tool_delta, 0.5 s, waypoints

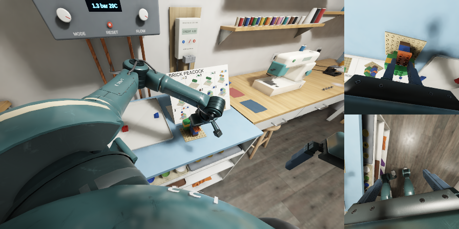R 348 292 91, 0 100 0, 73 0 -68, 110. L 122 436 404, -13 90 42, -96 0 -29, 31. Base. Head 43 42. Camera 1300, 0 67 74, 100 0 0

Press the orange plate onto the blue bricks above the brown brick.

R500500500 L503500507500500500469 B500500500 E499500
